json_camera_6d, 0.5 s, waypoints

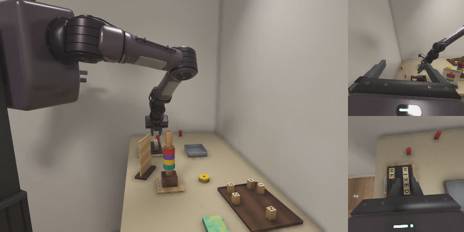R -94 90 1255, -8 64 76, 99 -4 14, 29. L -440 -195 1172, 95 0 30, 27 44 -85, 110. Base. Camera 475, 0 -97 -23
{"right": {"position": [-0.094, 0.090, 1.255], "rotation": [-0.115, -0.768, 0.630, 0.990, -0.037, 0.136], "gripper": 0.029}, "left": {"position": [-0.440, -0.195, 1.172], "rotation": [0.131, -0.896, -0.424, 0.269, 0.444, -0.855], "gripper": 0.110}, "base": [0.000, 0.000, 0.000]}

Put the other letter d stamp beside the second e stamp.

{"right": {"position": [0.066, 0.094, 1.137], "rotation": [-0.029, -0.762, 0.647, 0.999, -0.010, 0.033], "gripper": 0.029}, "left": {"position": [-0.439, -0.195, 1.171], "rotation": [0.132, -0.895, -0.426, 0.269, 0.445, -0.854], "gripper": 0.110}, "base": [0.000, 0.000, 0.000]}
